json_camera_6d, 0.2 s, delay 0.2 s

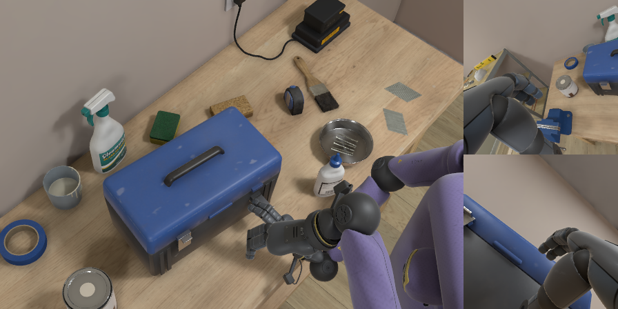R 67 160 1583, -76 -38 52, -18 -65 -74, 83, tips 17 -11 104, 26 91 107, 7 91 107. L 84 171 1120, -6 56 82, 100 7 2, 83, tips 17 11 104, 26 -92 107, 7 -92 107. Camera 1531, 6 -56 -82
{"right": {"position": [0.067, 0.160, 1.583], "rotation": [-0.623, 0.657, -0.425, -0.180, -0.649, -0.739], "gripper": 0.083, "thumb": [0.017, -0.011, 0.104], "index": [0.026, 0.091, 0.107], "middle": [0.007, 0.091, 0.107]}, "left": {"position": [0.084, 0.171, 1.120], "rotation": [0.050, -0.823, 0.566, 0.997, 0.074, 0.021], "gripper": 0.083, "thumb": [0.017, 0.011, 0.104], "index": [0.026, -0.092, 0.107], "middle": [0.007, -0.092, 0.107]}}

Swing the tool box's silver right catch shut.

{"right": {"position": [0.084, 0.130, 1.625], "rotation": [-0.642, 0.647, -0.412, -0.192, -0.655, -0.730], "gripper": 0.083, "thumb": [0.017, -0.011, 0.104], "index": [0.026, 0.091, 0.107], "middle": [0.007, 0.091, 0.107]}, "left": {"position": [0.084, 0.171, 1.121], "rotation": [0.050, -0.823, 0.566, 0.997, 0.075, 0.022], "gripper": 0.083, "thumb": [0.017, 0.011, 0.104], "index": [0.026, -0.092, 0.107], "middle": [0.007, -0.092, 0.107]}}
